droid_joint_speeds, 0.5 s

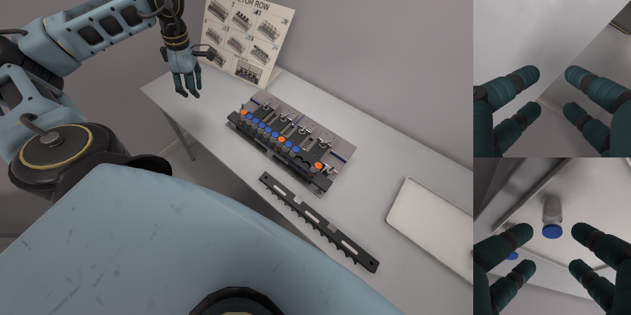R joints 111 98 -121 73 -65 66 25, 409 -604 90, 39 25 -88, -55 84 0, 31, tips 19 -23 131, 19 24 131, -19 23 131, -19 -23 131. L joints 79 86 -68 118 -86 100 -120, 386 367 195, 0 0 -100, -89 -46 0, 20, tips 19 18 131, 19 -18 131, -19 -18 131, -19 18 131. Torso joints 691. Base. Camera 105 31 550, 38 23 -90, 52 -86 0

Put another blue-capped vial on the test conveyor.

[-0.10, -0.18, -0.13, -0.05, 0.17, -0.21, 0.01, 0.73, 0.000, 0.000, 0.000, 0.000, 0.000, 0.000, 0.000, 0.000, 0.000, 0.000, 0.000, 0.000, 0.00, 0.00, 0.00, 0.00, 0.00, 0.00, 0.00, 0.82, 0.000, 0.000, 0.000, 0.000, 0.000, 0.000, 0.000, 0.000, 0.000, 0.000, 0.000, 0.000, 0.000, 0.000, 0.000, 0.000]
